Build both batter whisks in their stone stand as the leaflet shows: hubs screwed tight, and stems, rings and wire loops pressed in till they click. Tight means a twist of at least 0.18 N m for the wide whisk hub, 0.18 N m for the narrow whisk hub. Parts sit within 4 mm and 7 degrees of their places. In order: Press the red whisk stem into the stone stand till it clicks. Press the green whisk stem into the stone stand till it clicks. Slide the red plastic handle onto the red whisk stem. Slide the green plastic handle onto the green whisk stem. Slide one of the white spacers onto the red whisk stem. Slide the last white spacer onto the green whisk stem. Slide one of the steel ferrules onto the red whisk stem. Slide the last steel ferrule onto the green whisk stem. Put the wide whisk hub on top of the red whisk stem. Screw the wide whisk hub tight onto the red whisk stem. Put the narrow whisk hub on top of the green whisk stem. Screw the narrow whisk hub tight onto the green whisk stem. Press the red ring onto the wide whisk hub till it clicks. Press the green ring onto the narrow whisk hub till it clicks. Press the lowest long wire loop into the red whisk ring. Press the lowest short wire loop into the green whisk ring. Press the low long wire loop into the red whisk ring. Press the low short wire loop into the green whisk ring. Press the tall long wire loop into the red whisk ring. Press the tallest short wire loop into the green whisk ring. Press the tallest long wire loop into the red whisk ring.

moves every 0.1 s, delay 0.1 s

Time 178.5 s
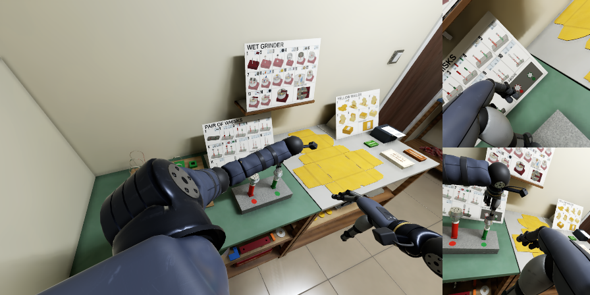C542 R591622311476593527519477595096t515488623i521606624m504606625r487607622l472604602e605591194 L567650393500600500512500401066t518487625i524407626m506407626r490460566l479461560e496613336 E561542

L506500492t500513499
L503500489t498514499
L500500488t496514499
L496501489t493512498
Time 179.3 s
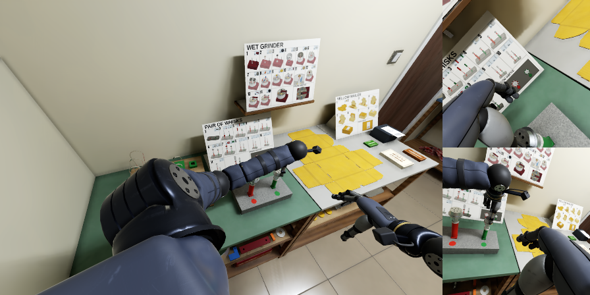C542 R591622311476593528519477595096t515488623i521606624m504606625r487607622l472604602e605591195 L567650387500600500513500401086t516508623i524407626m506407626r490460566l479461560e495616334 E561542

L491500504t497494501
L492500506t498493501
L494500509t499490501
L497500511t500489501
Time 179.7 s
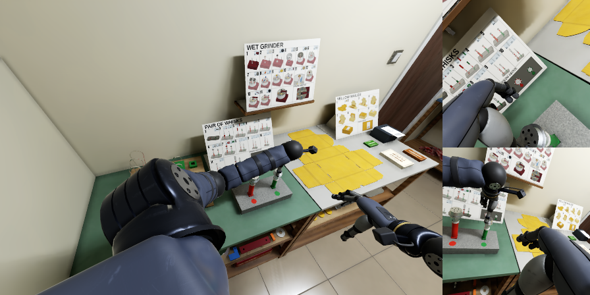C542 R590622311476593528519477595096t515488623i521606624m504606625r487607622l472604602e605591195 L564650387500600500513500401086t512508623i524407626m506407626r490460566l479461560e492616335 E561542

L501500512t503489501
L505500511t507491501
L508500508t509493502
L511499505t511495502
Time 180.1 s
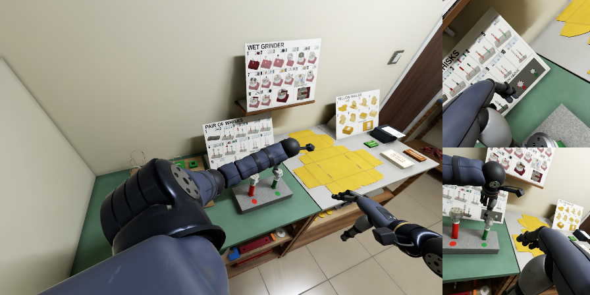C542 R591622311476593528519477595096t515488623i521606624m504606625r487607622l472604602e606591195 L563650391500600500512500401077t507499623i524407626m506407626r490460566l479461560e493615335 E561542

L512500501t512499501
L514500498t513503501
L513501495t510507500
R501500499 L510501492t507510500
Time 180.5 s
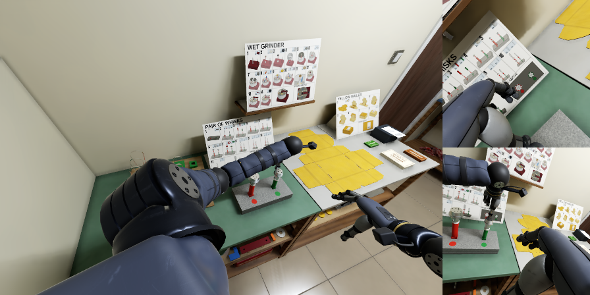C542 R591622310476593527519477595096t515488623i521606624m504606625r487607622l472604602e605591194 L566650393500600500512500401067t515489625i524407626m506407626r490460566l479461560e496614335 E561542

L506501490t503512499
L503500489t499512499
L500500490t496510499
L497500491t494507499
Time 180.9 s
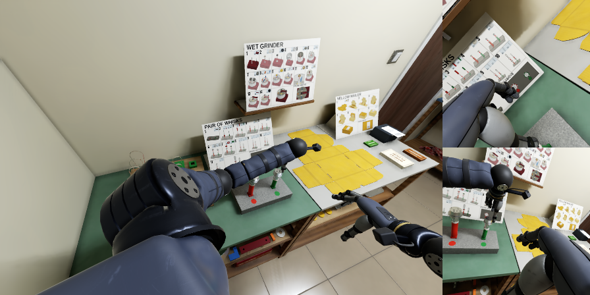C542 R590622310476593528519477595096t515488623i521606624m504606625r487607622l472604602e605590194 L569650390500600500513500401077t523498625i524407626m506407626r490460566l479461560e498614334 E561542

L494500493t493504499
L492500495t493501499
L491500498t493498500
L491500501t493496500e489500504
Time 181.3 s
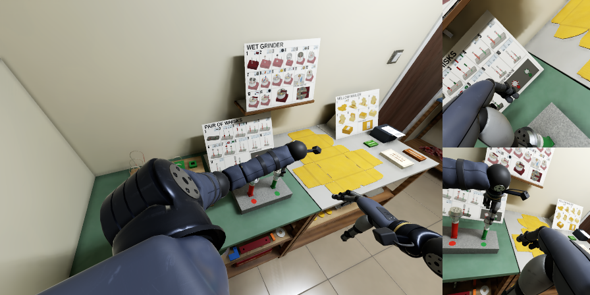C542 R591622310476593528519477595096t515488623i521606624m504606625r487607622l472604602e605591194 L567650387500600500513500401084t519506623i524407626m506407626r490460566l479461560e495616333 E561542

L490500500t493495501e489500503
L489500494t494493501e488503499
L497500487t497492501
L512500480t502496501
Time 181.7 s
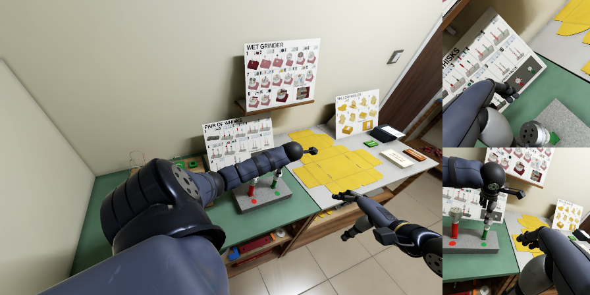C542 R591622310476593528519477595096t515488623i521606624m504606625r487607622l472604602e605590194 L563650385500600500513500401081t512503624i524407626m506407626r490460566l479461560e491617334 E561542

L517499481t503499500
L510499489t503500500
hold
hold
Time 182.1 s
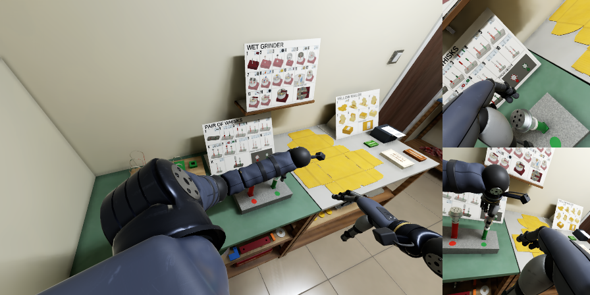C542 R590622311476593528519477595096t515488623i521606624m504606625r487607622l472604602e605591195 L567650378500600500513500401077t514499624i524407626m506407626r490460566l479461560e494618331 E561542

hold
hold
Lt501496500i500504500m500504500
Lt501495500m500505500
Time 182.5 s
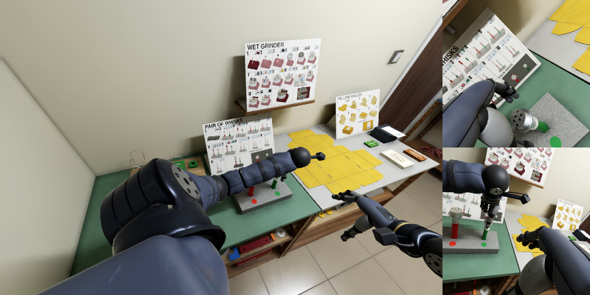C542 R591622310476593527519477595096t515488623i521606624m504606625r487607622l472604602e605590194 L567650378500600500513500401077t514499624i524407626m506407626r490460566l479461560e494618331 E561542

Li500504500
Lt500495500i500504500m500505500
Lt500495500i500504500m500505500
R500500500 Li500504500m500505500
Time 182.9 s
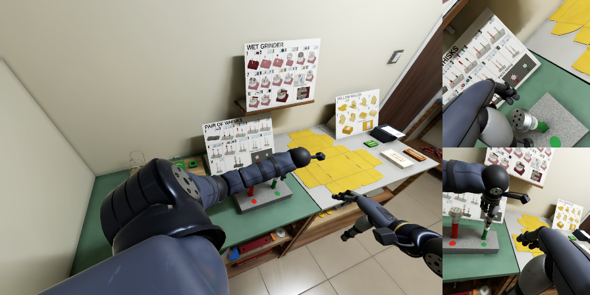C542 R591622310476593528519477595096t515488623i521606624m504606625r487607622l472604602e605590194 L567650378500600500513500401067t515494624i524412626m506412626r490460566l479461560e494618331 E561542

Lt500496500i500505500m500505500
Lt500496500i500505500m500505500
L500500500t500496500i500505500m500505500
Lt500496500i500505500m500505500
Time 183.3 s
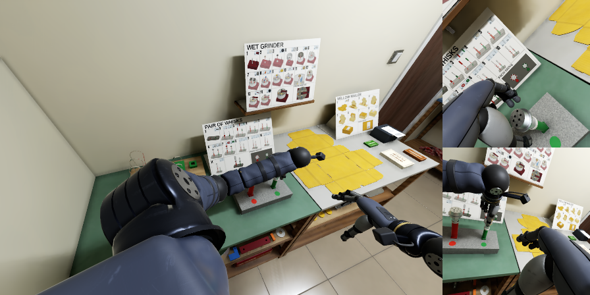C542 R591622311476593528519477595096t515488623i521606624m504606625r487607622l472604602e605591195 L567650378500600500513500401056t515489624i524418626m506419626r490460566l479461560e494618331 E561542

Lt500496500i500505500m500506500
Lt500496500i500505500m500506500
Lt500496500i500505500m500506500
Lt500496500i500505500m500506500
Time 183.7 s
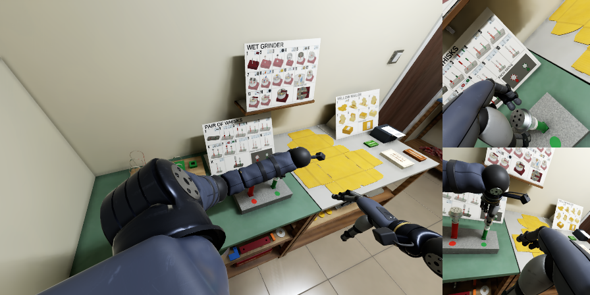C542 R591622311476593528519477595096t515488623i521606624m504606625r487607622l472604602e605591194 L567650378500600500513500401045t515484624i524424626m506426626r490460566l479461560e494618331 E561542

Lt500496500i500505500m500506500
Lt500496500i500505500m500506500
Lt500496500i500506500m500506500
Lt500495500i500506500m500501499
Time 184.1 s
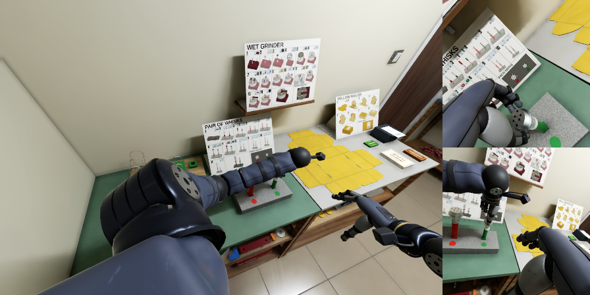C542 R591622311476593528519477595096t515488623i521606624m504606625r487607622l472604602e605591194 L567650378500600500513500401034t515480624i524430626m506432626r490460566l479461560e494618331 E561542

Lt500495500i500506500
Lt499500500i500506500
Lt500494499i500503499m500504499
Lt502480495i498510497m500511497r500500497l500499498
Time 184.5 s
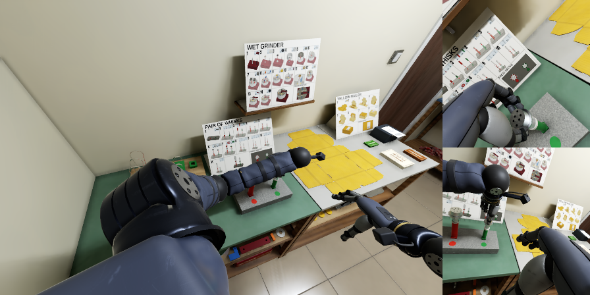C542 R591622311476593528519477595096t515488623i521606624m504606625r487607622l472604602e605591195 L567650378500600500513500401028t515477625i524435626m506433625r490460566l479461560e494618331 E561542

Lt503473491i498513495m499514495l501500497
Lr500500497l501499497
L500500500500503500500t502472491i498514495m499514495r500500497l501499497
L500500500500516500500r500500497
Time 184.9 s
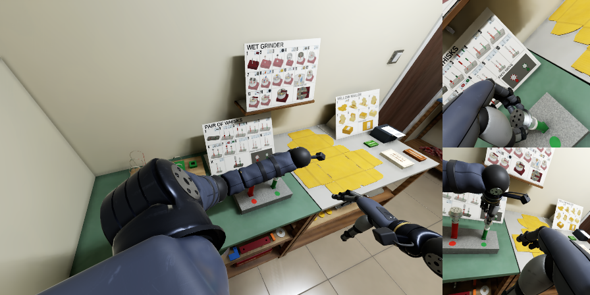C542 R591622311476593528519477595096t515488623i521606624m504606625r487607622l472604602e605591194 L567650378500600500512500401024t515474624i524437625m505435625r490460563l479461557e494618331 E561542

L500500500500530500500t503472490i497515495r500500497l500500498
L499500500500537499500t503471490m500514494r500500497l500500498
L499500500500539499500t503467488i497516494m500516493l500500498e463488518
L499500501500539500500t503464485i497519493m500517492r500499497l500499498
